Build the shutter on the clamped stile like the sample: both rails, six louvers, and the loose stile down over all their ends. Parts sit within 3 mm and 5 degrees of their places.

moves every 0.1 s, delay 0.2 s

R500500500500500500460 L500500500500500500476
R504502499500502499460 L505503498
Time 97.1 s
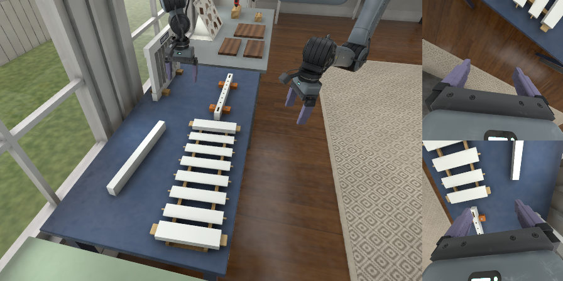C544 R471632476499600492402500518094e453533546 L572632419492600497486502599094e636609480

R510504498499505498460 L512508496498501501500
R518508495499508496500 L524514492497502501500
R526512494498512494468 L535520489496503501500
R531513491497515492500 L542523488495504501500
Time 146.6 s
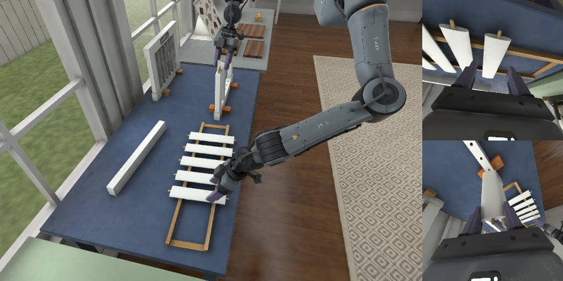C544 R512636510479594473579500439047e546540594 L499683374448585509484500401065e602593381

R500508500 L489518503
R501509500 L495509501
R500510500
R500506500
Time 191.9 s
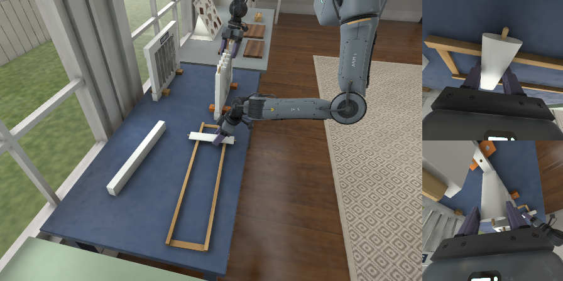C544 R521641553479594473580500440058e570548632 L506691451455589508483500401047e606615405

R499475500 L508472499501501500500
R499463499 L512459500502503501500e513493489
R498460493497497499500e501478502 L511454504505505503500e514491487
R495466483493493498500 L509459509508509505500
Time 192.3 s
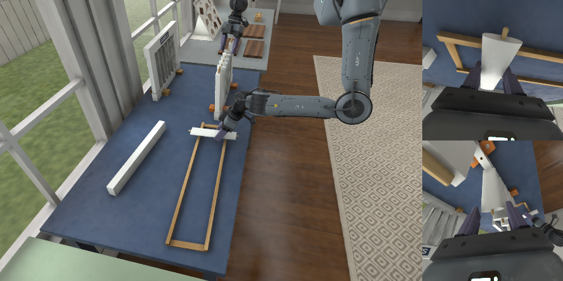C544 R521628552479594472580500440058e571543633 L510677451454588511480502402047e610613402

R493474475490490498512 L507465513511512506500
R493482472489488498500 L506471514512513507500
R493485471489488498500 L505474515512514507500
R492485472489488498500 L505475515512514507500
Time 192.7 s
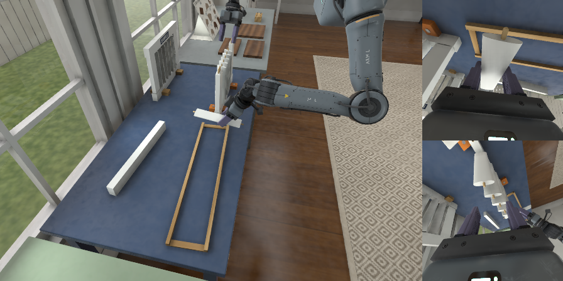C544 R518618542488589456588489454058e570540632 L513662456450580533463515408047e615608397

R492485473488488498500 L505475515512513507500
R493485472488488497500e488500488 L505475515512513507500
R493486473488488497500 L506475514512513507500
R492485473488488498500 L505474513512513507500
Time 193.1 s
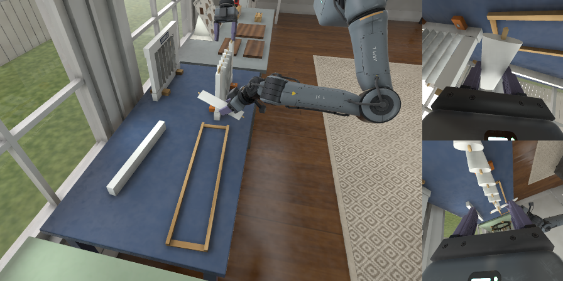C544 R516612531499581442594480471070e565541627 L515652462451568554445524420047e617604393

R494485473489488498500 L506475514511513507500
R493484472489488498500 L506474514511513507500
R493484473488488498500 L507474514512513507500
R493485474488488498500 L507474513512513507500
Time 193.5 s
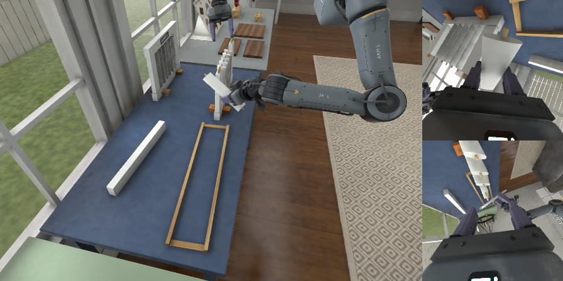C544 R512605519514570430596474493070e558542619 L518641468457552574428530437047e617602390

R494485474489488498500 L507474513512513507500
R493484474489488498500 L507474512512513507500
R494486478490490498500 L507476511511512507500
R496490483492493498500 L506480510509510506500
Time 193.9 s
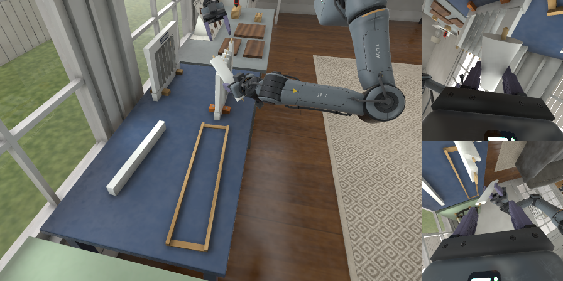C544 R509598508530556423595472516070e552543608 L521629474468533589415531458047e614601389

R498494489495495499500 L505485508507507504500
R498496493497497499500 L503491505504505502500
R499497496499498500500 L502495502502503501500
R499499498499499500500 L501497501
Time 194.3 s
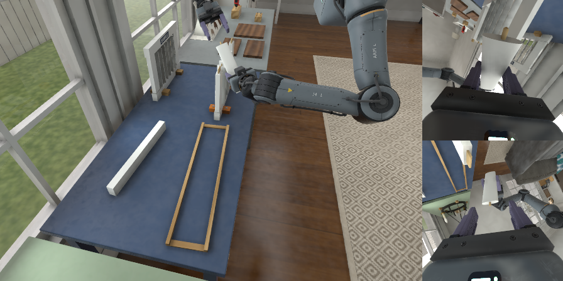C544 R508595502538548421592472526070e548543601 L523623477478522595408529472047e611601389

L500499501501500500500
hold
L500500500
hold
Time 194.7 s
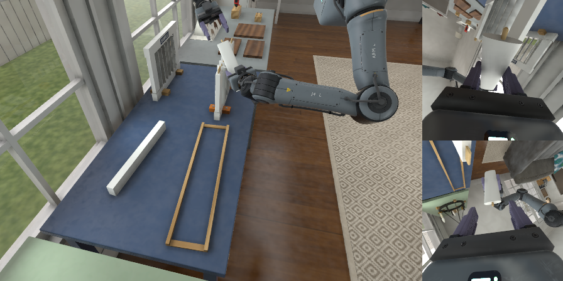C544 R508595501538548421592472528070e548543600 L523622477478521595408529473047e610601389

hold
R503504493
R507509484
R512514475
R514517471
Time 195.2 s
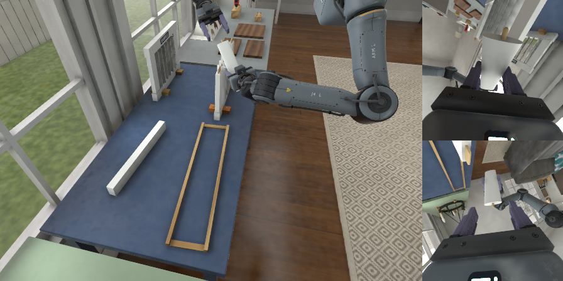C544 R509597498538548421592472528070e548545599 L523622478478521595408529473047e610601389

R512515475501500500500
R508510482
R503505491
hold
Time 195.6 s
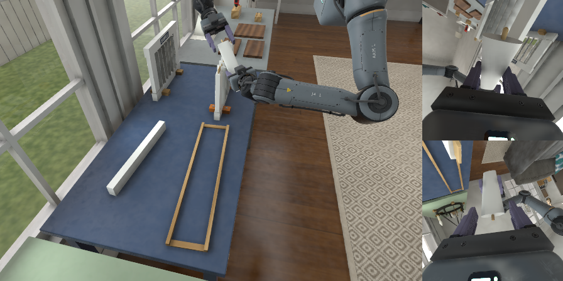C544 R514603488539548421592472528070e546550594 L523622477478521595408529473047e610601389

R500500501
R500500501500500500460
R500500500500500500460
R500500500500500500460
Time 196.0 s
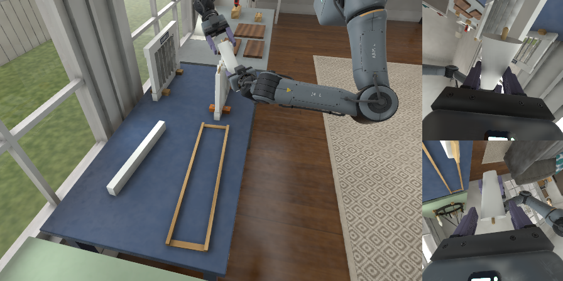C544 R515603487538548421592472527070e546551593 L523622477478521595408529473047e610601389

hold
R500500500500500500460
R500500500500500500460
R500500500500500500490
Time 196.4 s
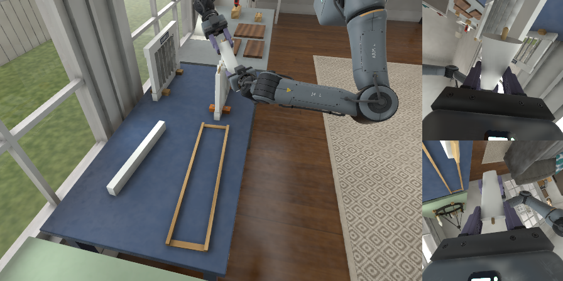C544 R515603487539548421592472528047e546551593 L523622477478521595408529473047e610601389

R500500500500500500490
R500500500500500500490
hold
hold
hold
hold
L500500500500500500519
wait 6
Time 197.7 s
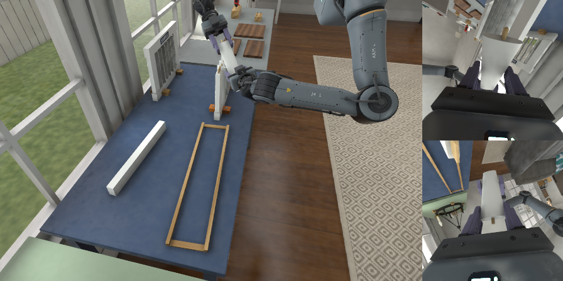C544 R515603487539548421592472527047e546551593 L523622477478521595408529473066e610601389

hold
L500500499
L501499496
R502501504501501500500 L502498492
R507504509503503501500e505499516 L502498489
R512508518506507501500e510499529 L503497486
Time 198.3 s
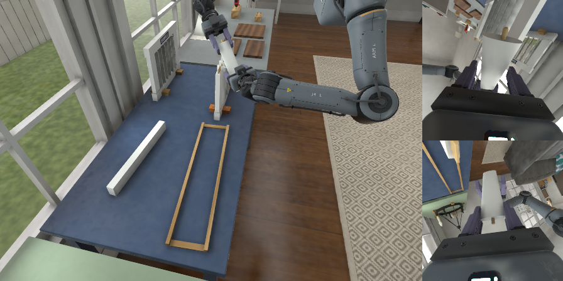C544 R515603487538549422592472527047e547551594 L524622476478521595408529473066e611600388

R517512527509511502500 L504496482
R519514533511512502500 L504493481499501501500
R519516535512513502500 L502490481498501501500
R516515536513513502500 L498486487496500501500
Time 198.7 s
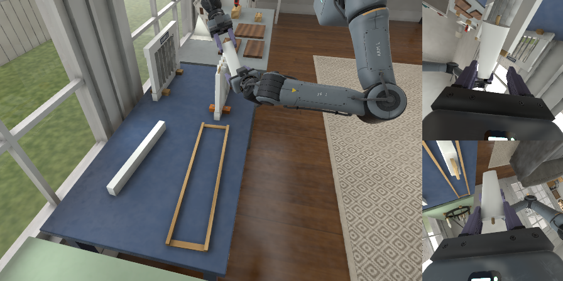C544 R522608498525560424595472509047e553551610 L525620468479521595408528473066e614597385

R514515537513513502500 L493484498494499502500
R512514538512513503500e518491527 L490483507493500502500
R511515538512513502500 L489483511494500502500
R511514538512513502500 L489484513494500502500
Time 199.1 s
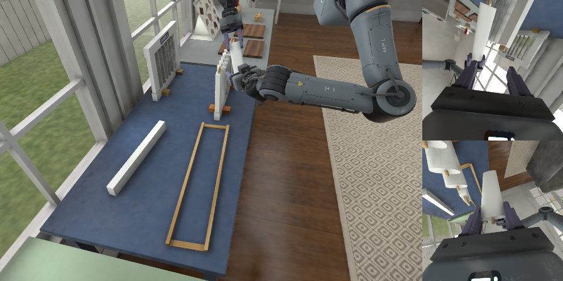C544 R528614512510573432596475488047e562549624 L524614466478527594407524471066e611594382

R511515538513512502500 L489485514493500502500
R510515539513513502500 L488485514493500502500
R510514539512513502500 L488485514494500502500
R511514540512513502500e516494514 L489486513494499502500
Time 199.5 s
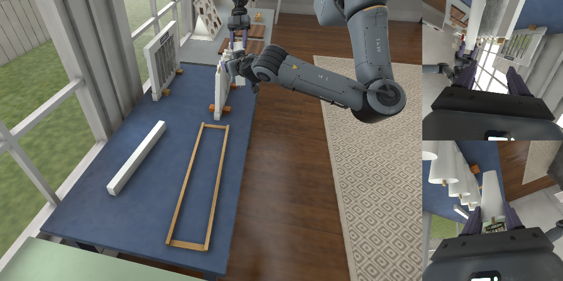C544 R533621531493585449591484462047e570547632 L518606472477537590407518469066e602592380

R510514540513513502500e512492510 L489485514494499502500
R501514541511512503500e513495509 L488485514494500502500
R487515543509509502500 L488485514494500502500
R478513539506506501500 L489485514494500502500
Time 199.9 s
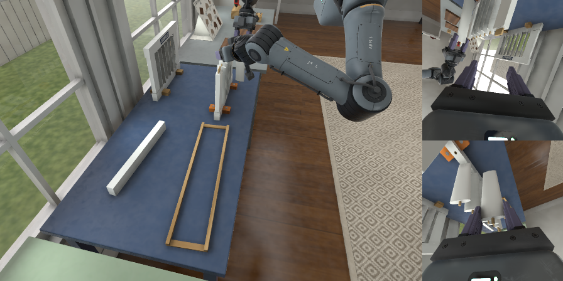C544 R537627547483592465583495445047e577544638 L514600478475544587407513467066e590588379

R474509528 L489485513493500502500
R477506517 L489485512493500502500
R485503510 L489485512494500502500
R493502506 L490487511495500502500
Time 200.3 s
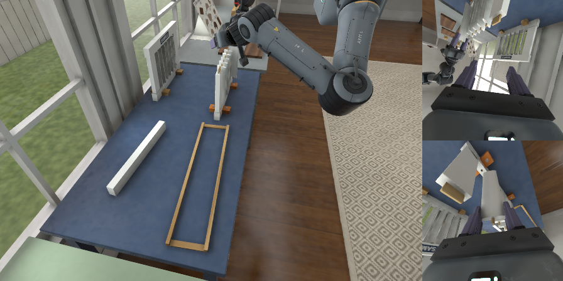C544 R527632562479594473579500439047e580545640 L509594484474551582406506466066e576582380

R497501503 L492489509496500502500
R498500501 L494492507497500501500
L496495505498500501500
L498497503
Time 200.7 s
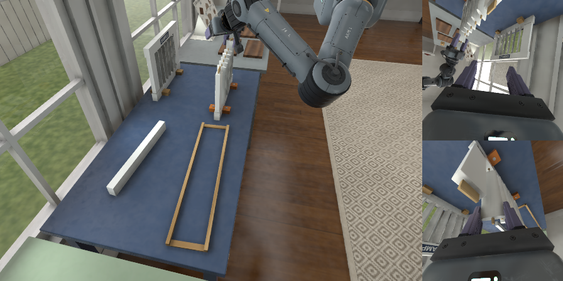C544 R524633564479594473579500439047e580546640 L505588488472556578406501466066e566580383

L500499501499500500500
hold
R500500500
hold
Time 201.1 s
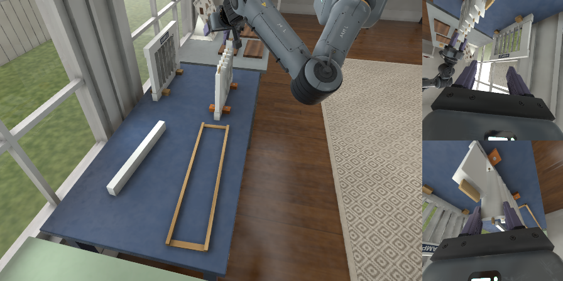C544 R524632564479594473579500439047e580545640 L504587489472558577406500465066e564580384

R500503500
R500507500501501500500
R500510499
R500510499500501499500
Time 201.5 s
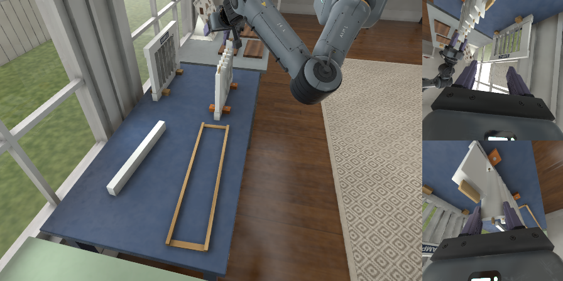C544 R524635564479594474579501438047e579546640 L504587489472558577406500465066e564580384

R500509500
R500508500500500500500
R500508500
R500509500
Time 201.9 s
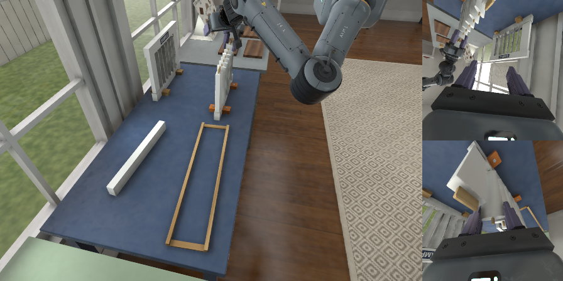C544 R524638564479594474578500438047e579548639 L504587489472558577406500465066e564580384

R500508500
hold
hold
R500502500500500500511 L500500500
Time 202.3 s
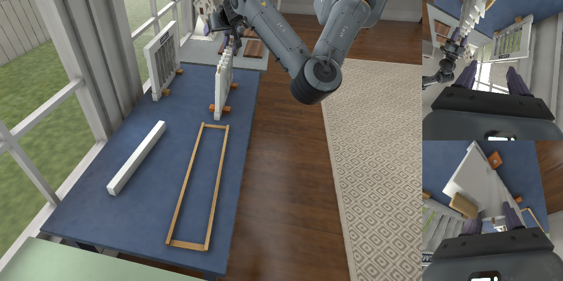C544 R524641564479594474578500438047e579550639 L504587489472558577406500465066e564580384

hold
hold
hold
hold
hold
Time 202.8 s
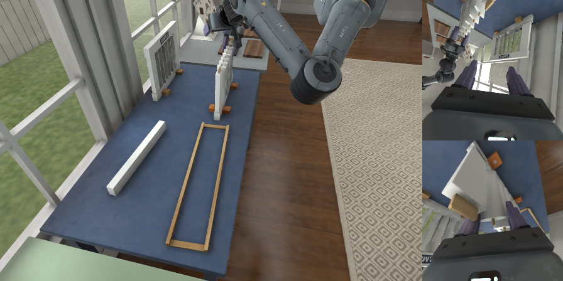C544 R524641564479594474578500438058e578550639 L504587489472558577406500465066e564580384

R500495500
R500486500e500490501
R499472500e500483501
R499459500e502478503
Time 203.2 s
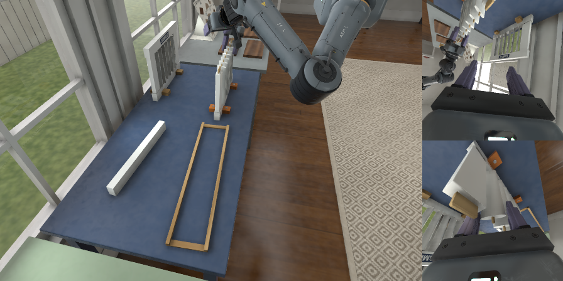C544 R524637564479594474578500438058e579548639 L504587489472558577406500465066e564580384

R491455496499503501500
R478460491499508502500
R465470485498512503507
R456482481497514504500
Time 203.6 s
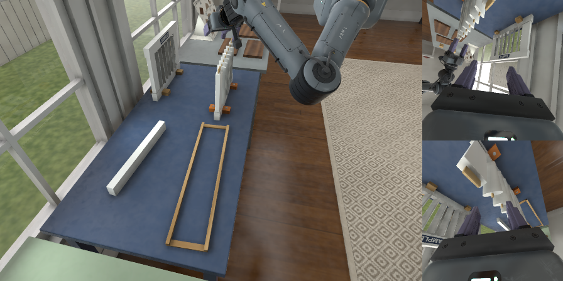C544 R519620562476594474575501433058e577540638 L504587489472558577406500465066e563580384

R452490479496516505500e473498476
R450492479496517506500e473499474
R450492480496516506500e474502473
R452492481496516505500e477502473
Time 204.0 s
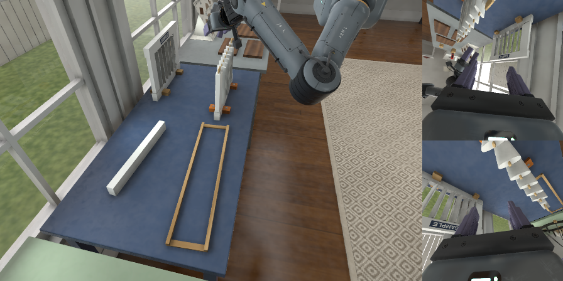C544 R499614553464590476557501418065e566538629 L504587489472558577406500465066e563580384

R459494483497514505500e481501475
R469495488498510504500
R481497493499506502500
R492499498499503501500
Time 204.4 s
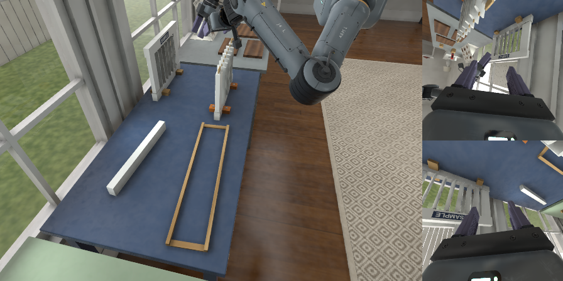C544 R480611546453586481538500408065e557539618 L504587489472558577406500465066e563580384

R499500500
hold
hold
B502499502
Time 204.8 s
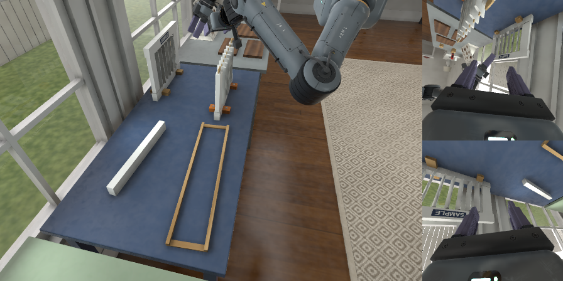C544 R479611545452586481537500407065e556539616 L504587489472558577406500465066e563580384

B505497510
B511495521
B517493532
B523490541
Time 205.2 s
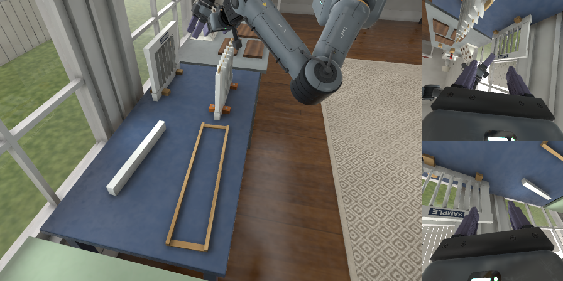C544 R476611543453586479540500408065e551539616 L503588487469558576407500463066e565580384

B527488550
B532486559
B536485566
B538484571
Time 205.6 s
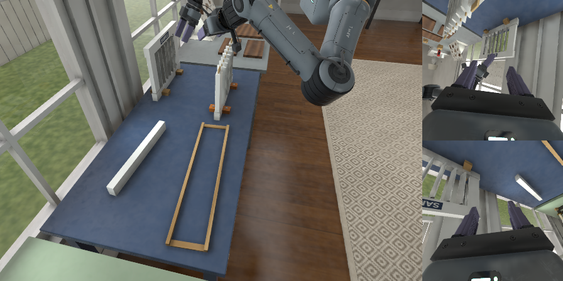C544 R462611527457586473553500415065e525539610 L497587476458558570414500449066e574580383

B540483574
B542483577
B543483578
B542483577
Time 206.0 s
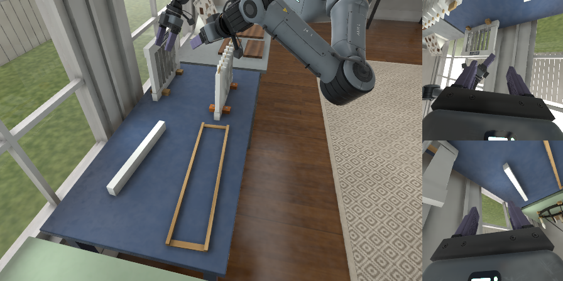C544 R445611500464586464571500429065e488539595 L491587458444558559428500431066e587580385

B541483575
B539484572
B536485566
B532486560
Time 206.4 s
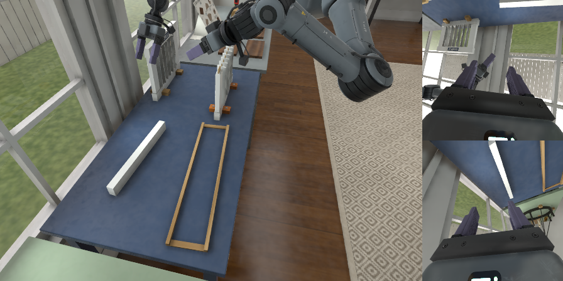C544 R435611468473586456585500447065e455539572 L489587438432558545445500416066e599580389

B528488552
B523490543
B518492533
B512494523
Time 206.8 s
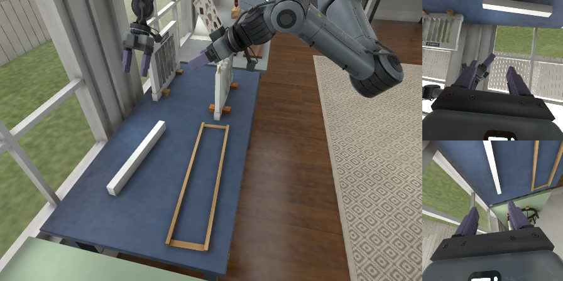C544 R432611443481586452593500463065e435539550 L490587423425558532461500408066e607580394

B506497512
hold
hold
hold
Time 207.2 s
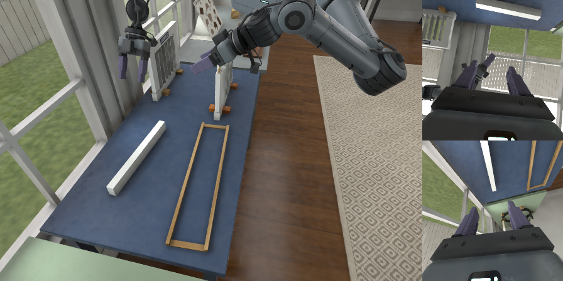C544 R432611439483586452594500466065e430539544 L491587420424558530464500407066e609580396

hold
hold
hold
R500509500
R500519501
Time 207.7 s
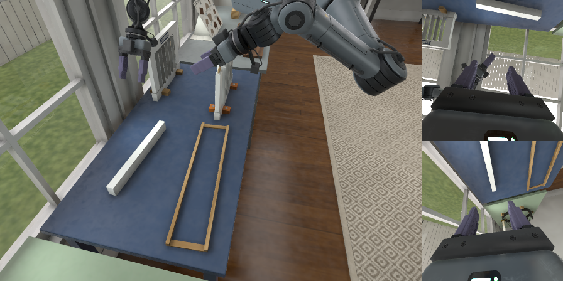C544 R432611439483586452594500466065e431539544 L491587421424558530464500407066e609580396

R501532501
R501543502
R501548502e502524498
R500549502e503523497
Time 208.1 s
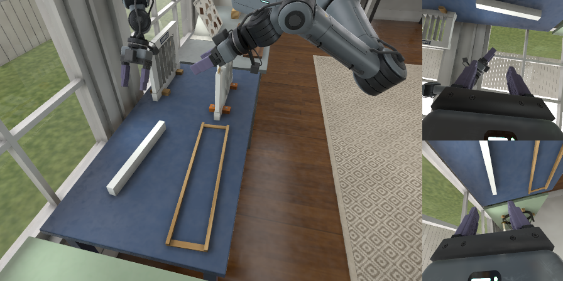C544 R432624440483586452594500466065e431547544 L491587421424558530464500407066e609580396

R500549502e504525497
R501549502499499500500e505526497
R500549500
R499546498
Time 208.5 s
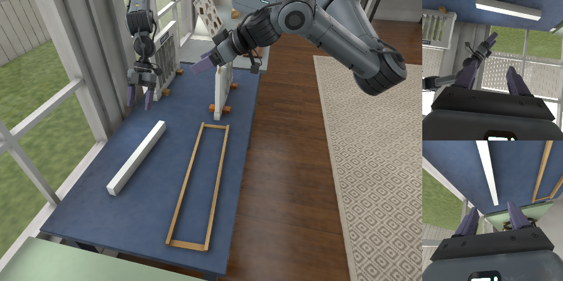C544 R433646440483586452594500467065e432557543 L491587421424558530464500407066e609580396

R499537496
R498527494500500501500
R497517494
R498509496500500500500
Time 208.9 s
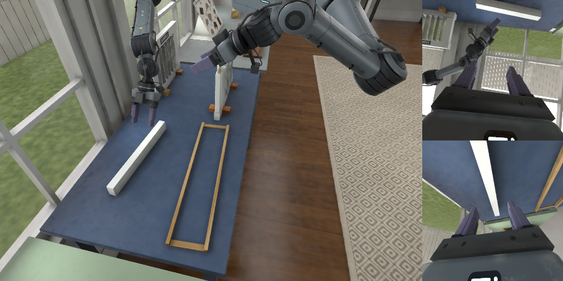C544 R432664438483586451594500467065e436567539 L491587421424558530464500407066e609580396

R499504498
R500502499
R500501499
hold
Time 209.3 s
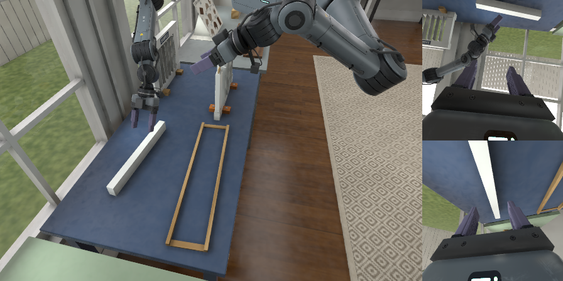C544 R431666437483586451594500467065e437569537 L491587421424558530464500407066e609580396

hold
hold
R499506497e502499495
R497513492
R495522486
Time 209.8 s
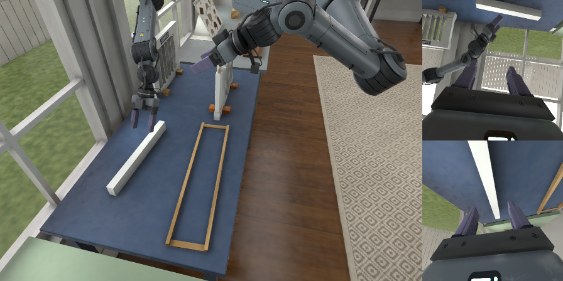C544 R431667437483586451594500467065e438569536 L491587421424558530464500407066e609580396

R494530483
R493533482
R493532482
R494525486
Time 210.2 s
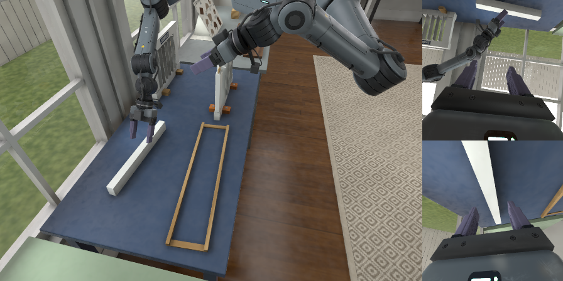C544 R428680429483586451594500467065e446577526 L491587421424558530464500407066e609580396

R497516491
R498508496
hold
hold
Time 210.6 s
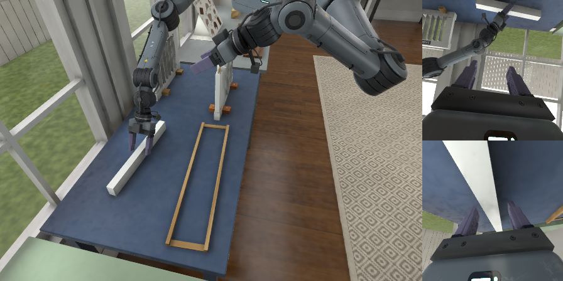C544 R427686425483586451594500467065e455583519 L491587421424558530464500407066e609580396

hold
R500500500500500500460
R500500500500500500460
R500500500500500500460
R500500500500500500460
R500500500500500500460
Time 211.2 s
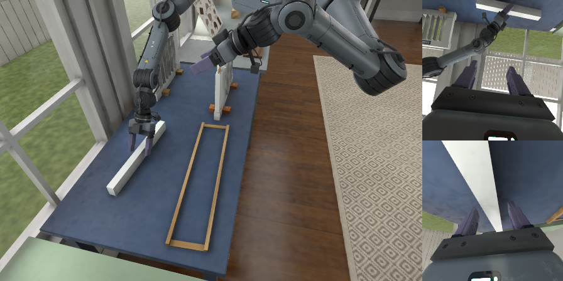C544 R427686425483586451594500467053e455583519 L491587421424558530464500407066e609580396

R500500500500500500469
hold
hold
R500494500
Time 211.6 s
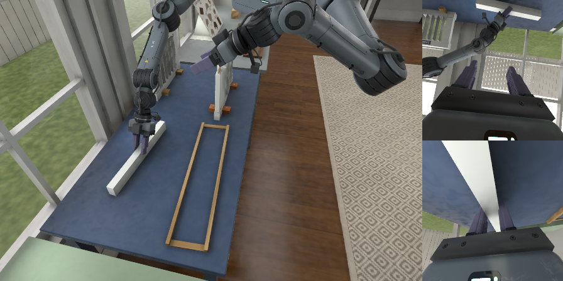C544 R427686425483586451594500467027e455583519 L491587421424558530464500407066e609580396

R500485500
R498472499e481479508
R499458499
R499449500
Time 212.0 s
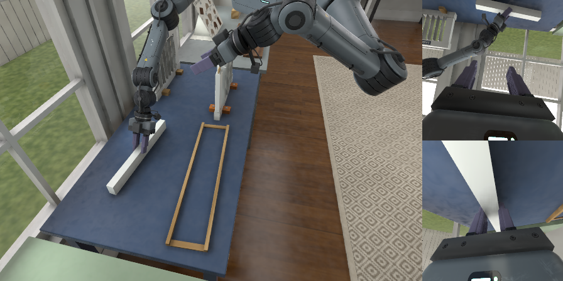C544 R427682426483586451594500467027e451579521 L491587421424558530464500407066e609580396

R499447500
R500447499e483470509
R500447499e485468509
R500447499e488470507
